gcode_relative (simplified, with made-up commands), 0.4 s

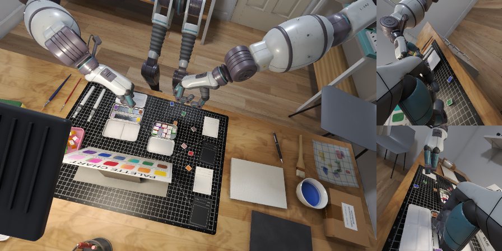R 583 -33 46, 4 20 -98, 24 95 20, 0, tips 30 54 100, 26 60 154, 8 54 93. L 529 186 61, 34 -3 -94, -1 100 -4, 9, tips 24 -37 133, 26 -79 135, 8 -54 93. Base. Camera 948 177 654, -49 5 -87, -21 96 17

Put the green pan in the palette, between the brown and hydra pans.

T1 G91 G1 X2.4 Y-0.6 Z-8.8 A-0.1 B-0.4 C-0.5 S0.0
T2 G91 G1 X2.9 Y-3.5 Z-29.0 A0.5 B-0.2 C-2.3 S9.0
